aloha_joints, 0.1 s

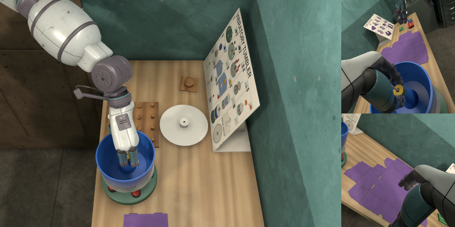R joints 54 42 -37 137 30 -104 55, 563 -148 207, 0 -1 -100, 100 0 0, 119, tips 21 -14 152, 30 130 154, 6 130 154. L joints 120 56 -115 100 121 -41 -49, 696 214 179, 3 -3 -100, -28 96 -3, 21, tips 22 -37 153, 34 -79 155, 8 -77 154. Torso joints 496. Base. Camera 756 -258 1098, 7 55 -83, 100 -8 3
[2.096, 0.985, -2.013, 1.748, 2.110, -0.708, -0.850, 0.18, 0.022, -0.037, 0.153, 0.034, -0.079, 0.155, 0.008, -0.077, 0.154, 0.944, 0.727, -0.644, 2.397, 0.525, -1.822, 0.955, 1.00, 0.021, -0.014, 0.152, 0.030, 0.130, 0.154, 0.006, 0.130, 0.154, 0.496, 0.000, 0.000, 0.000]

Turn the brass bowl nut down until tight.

[2.018, 0.926, -1.907, 1.619, 2.265, -0.959, -1.236, 0.05, 0.023, -0.052, 0.149, 0.032, -0.070, 0.152, 0.009, -0.071, 0.152, 0.946, 0.728, -0.642, 2.398, 0.528, -1.824, 0.954, 1.00, 0.021, -0.014, 0.152, 0.030, 0.130, 0.154, 0.006, 0.130, 0.155, 0.495, 0.000, 0.000, 0.000]
